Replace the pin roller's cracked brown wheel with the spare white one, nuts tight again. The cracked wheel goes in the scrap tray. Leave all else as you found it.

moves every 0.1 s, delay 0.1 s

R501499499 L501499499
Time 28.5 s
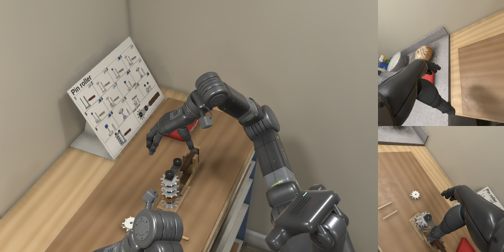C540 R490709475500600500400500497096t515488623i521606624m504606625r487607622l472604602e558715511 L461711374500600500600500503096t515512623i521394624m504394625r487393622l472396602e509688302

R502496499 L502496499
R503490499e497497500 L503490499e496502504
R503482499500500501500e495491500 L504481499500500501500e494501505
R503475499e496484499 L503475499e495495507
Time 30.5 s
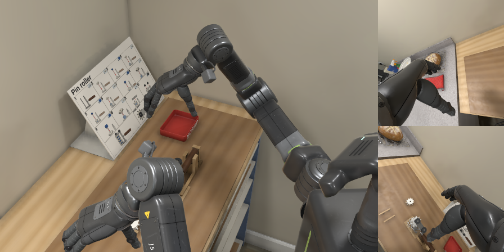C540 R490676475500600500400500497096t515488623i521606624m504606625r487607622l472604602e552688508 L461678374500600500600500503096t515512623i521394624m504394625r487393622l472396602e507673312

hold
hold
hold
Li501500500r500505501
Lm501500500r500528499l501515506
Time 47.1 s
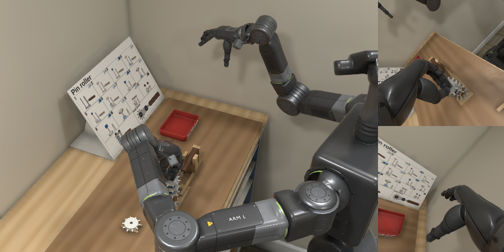C540 R523694582470592524427462557096t515488623i521606624m504606625r487607622l472604602e595726560 L487738480500600501440501420017t521469624i524434626m506440624r490457556l478458551e496696390

L502499499499460501500t499481493i498512496m500504497e509492474
L501499500500455500500t501482494i498513496m500505498
L501499500501454500500t502483495i498512497
L502499501501455500500t503484495
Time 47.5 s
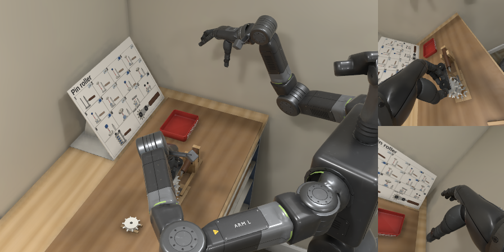C540 R523694582470592524427462557096t515488623i521606624m504606625r487607622l472604602e595726560 L487738479500600500486500401018t516469624i524434625m506438624r490457556l478458551e499694381

L502499501500456500500t503484495i498511497m500505498
L502499501500455500500i499510497
L502499501500453500500
L502500501500450500500t503484495
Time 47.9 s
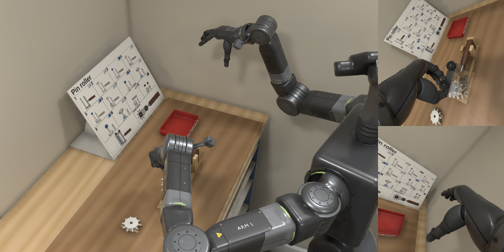C540 R523694582470592524427462557096t515488623i521606624m504606625r487607622l472604602e595726560 L487738479500600500547500412018t516470624i524435625m506438625r490457556l478458551e500692379

L502500501499446500500i498509497
L502499501499444500500e486491551
L502499502499442500500
Re500500500 L502499501499442500500e492487559
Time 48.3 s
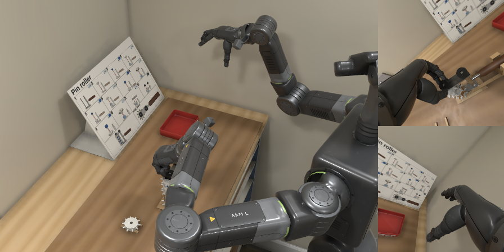C540 R523694582470592524427462557096t515488623i521606624m504606625r487607622l472604602e595726560 L487738479500600501594500466018t515469624i524435625m506438625r490457556l478458551e496690392

L502500501499442500500e498475556
L502500501498442500500e505462555
L501499500498443499500e511458550
L501499500499442499500e515460545
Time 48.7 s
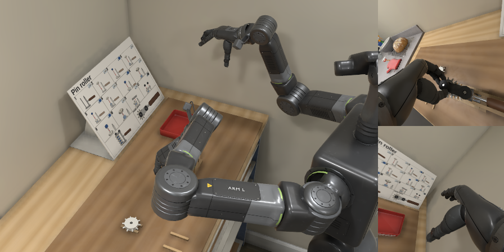C540 R523694582470592524427461557096t515488623i521606624m504606625r487607622l472604602e595726560 L488738480500600501590500544018t514470624i524435625m506438625r490457556l478458551e494681414

L501499499499442499500e518464541
L501499499499447499500e519469536
L500499499499454499500e517477528
L500499499500469500500e512485519
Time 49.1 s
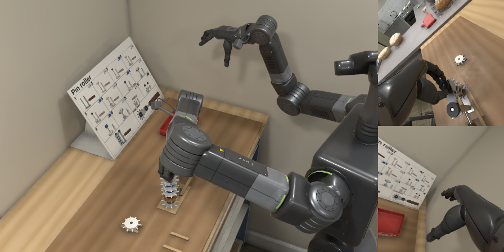C540 R523694583470592524427462557096t515488623i521606624m504606625r487607622l472604602e595726560 L488738480500600500532500595018t515470624i524435625m506438624r490457556l478458551e501666431

L500499498500485500500
L501499498500496499500t505484496m500504499
hold
hold
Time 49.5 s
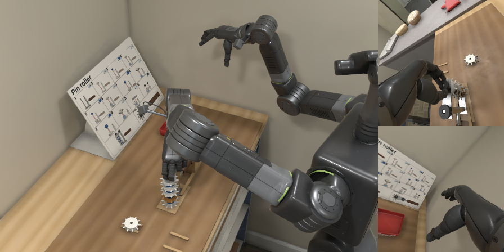C540 R523694583470592524427462557096t515488623i521606624m504606625r487607622l472604602e595726560 L488738480499600500505500600019t515470624i524436625m506438624r490457556l478458551e504662435

hold
L500499499500500500500
hold
hold
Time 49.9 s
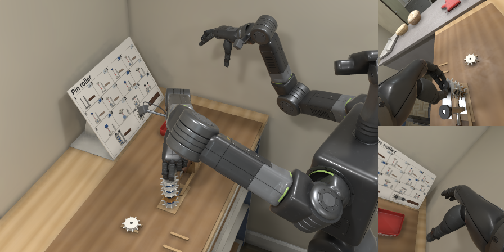C540 R523694583470592524427462557096t515488623i521606624m504606625r487607622l472604602e595726560 L487738480499600501505500600019t515471625i524436625m506438625r490457556l478458551e504662435

hold
Lt503487496i499507498m500503499
L501500498500501499500t501495499i500503500m500501500
Lt500501500i500499500m500499500
L501499498500504499500t500501500
L501500498499515499500t500501500i500498500m500498500
L501500499499529499500t501501500i500497500m500497500
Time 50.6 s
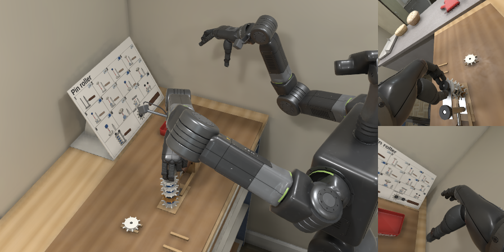C540 R523694583470592524427461557096t515488623i521606624m504606625r487607622l472604602e595726560 L487738480499600501507499600022t514473625i524435625m506438625r490457556l478458551e504662435

L501499499500542500500t501505500i500494500m500493500r500501501l500500501
L501498499500550500500t500505499m500492500r500502504l500501504e501488479
L502498499500554500500i500498500l500501503
L502499499500555500500t500501499m500498500r500502506l501502505e493502462
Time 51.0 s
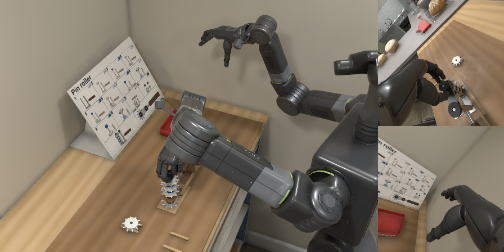C540 R523694583470592524427462557096t515488623i521606624m504606625r487607622l472604602e595726560 L487738480500600500557500582031t515477625i524430625m506431625r490458557l478459552e504659429

L501499500500554500500t500499500r500500504l500500503e487515453
L500499500500555500500i499500500r500500504l500500503
L500499499500554500500r500500503l500500502
L501499499500555500500r500500502
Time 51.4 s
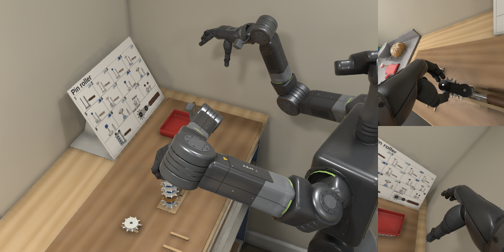C540 R523694583470592524427461557096t515488623i521606624m504606625r487607622l472604602e595726560 L487738480500600500598500519033t515478624i524430625m506429625r490459563l478460557e501662411

L502499499501555500500r500500502e499531441
L501499499501553500500r500500502l501500501
L500499499501550500500r500501501
L499499500501547500500
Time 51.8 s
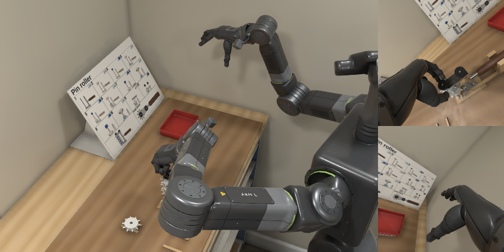C540 R523694582470592524427462557096t515488623i521606624m504606625r487607622l472604602e595726560 L488738479500600499583499445033t515477624i523430625m506429625r490459565l478460558e500672389

L500499500501543500500l500501501
L500499500501541500500
L500498501501539500500e498517496
L500499501500540500500
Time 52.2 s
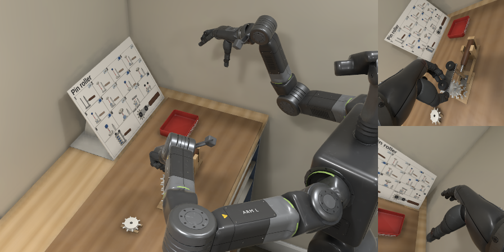C540 R523694582470592524427462557096t515488623i521606624m504606625r487607622l472604602e595726560 L488738479499600500535500406033t515477624i523430625m506429625r490460566l479461559e502678379

L501499500500540500500
L501499500500542500500
L501499500500547500500
L502499500500552500500
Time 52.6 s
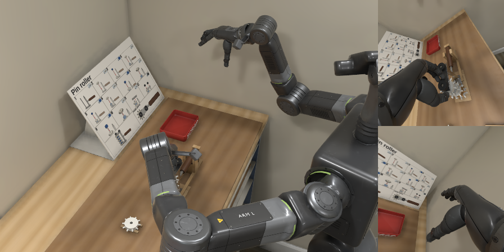C540 R523694582470592524427462557096t515488623i521606624m504606625r487607622l472604602e595726560 L487738479500600500479500402033t515477624i523430625m506429625r490460566l478461560e500684382

L502499501500555500500e487505543
L502499501500555500500
L502499501500556500500
L502499500499554500500e494501552
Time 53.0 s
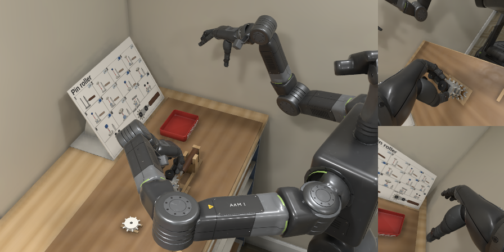C540 R523694582470592524427462557096t515488623i521606624m504606625r487607622l472604602e595726560 L487738479500600501418500442033t515477624i523430625m506429625r490460566l478461560e495687398

L501499500499547501500
L501498500499538501500
L501499499499523501500
L501499499
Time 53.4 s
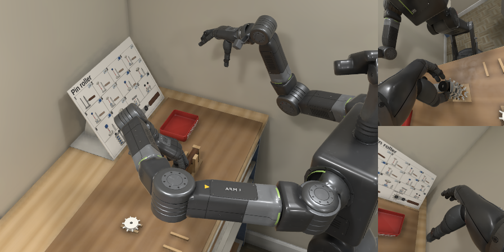C540 R523694583470592524427462557096t515488623i521606624m504606625r487607622l472604602e595726560 L488738480501600501400501505033t515477624i523430625m506429625r490460566l478461560e493688415

hold
hold
Lt500495500i500504500m500505500
L500499500500499501500t500489500i500510500m500510500
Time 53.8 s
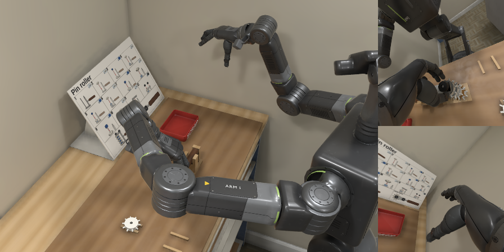C540 R523694582470592524427461557096t515488623i521606624m504606625r487607622l472604602e595726560 L488738480500600500401500513033t515477624i523430625m506429625r490460566l478461560e493688417

Lt500492500i501508500m500508500
L501499499500496500500t500497499i500501500m500500499l500500499e500497498
L501499499500485500500t501492497i499501499m500501498r500500498l501499498e499497488
L501499499500471500500t502485495i499503498m500503497r500500497l501500497
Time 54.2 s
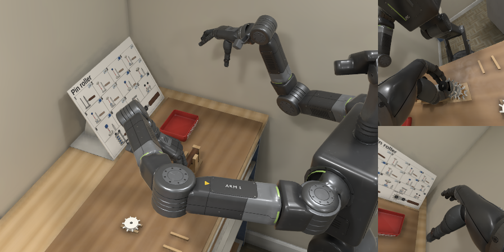C540 R523694582470592524427462557096t515488623i521606624m504606625r487607622l472604602e595726560 L487738480500600500401500511022t515473625i524436626m506435625r490460566l478461560e493687417

L501499499500458500500t502487496i499505498l501499497
L501498500501450500500t502487497i499508498m500506499r500500497e504498455
L501498500501446500500r500500497l501500498
L502498500501445500500l500500498
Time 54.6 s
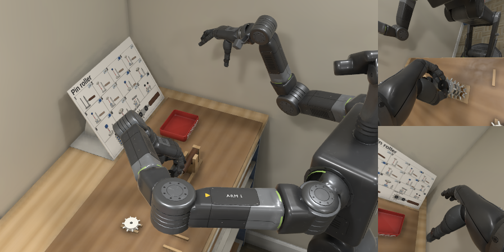C540 R523694582470592524427462557096t515488623i521606624m504606625r487607622l472604602e595726560 L487738480499600499409499459020t515470623i524434625m506434624r490460563l479460556e494687403

L501499500501445500500r500500497l500500498e512496455
L501498500501445501500
L501498500501451501500r500499497l500499498e513487470
L501499500501456500500
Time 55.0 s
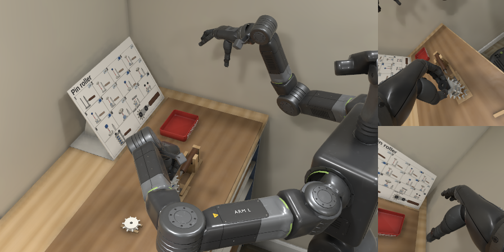C540 R523694582470592524427461557096t515488623i521606624m504606625r487607622l472604602e595726560 L487738479500600499464499407020t514470624i524435625m506435625r490460559l479460554e498685385

L501499500501459500500
L502499500500460500500r500499499l500499498
L502499500500460500500
L501499500500458500500e497502506
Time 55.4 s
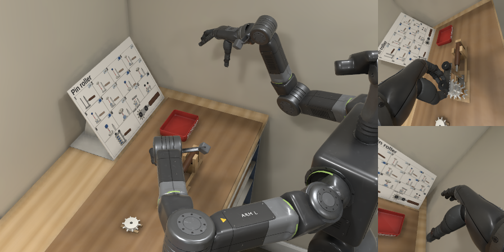C540 R523694582470592524427462557096t515488623i521606624m504606625r487607622l472604602e595726560 L487738479500600500522500402020t515470624i524435625m506435625r490459557l479459552e502680379

L500499500500455500500t503487496r499499499
L500499500500452500500
L501498500500449501500
L501499500500446501500e490484548
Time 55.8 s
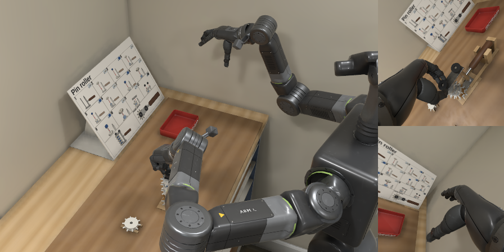C540 R523694582470592524427462557096t515488623i521606624m504606625r487607622l472604602e595726560 L487738479500600500575500434020t515470624i524435625m506435625r490458556l478458551e500679384

L501499500500445500500
L500498500500444500500e495486556
L500499499500445500500
L501499499499445500500e502490552
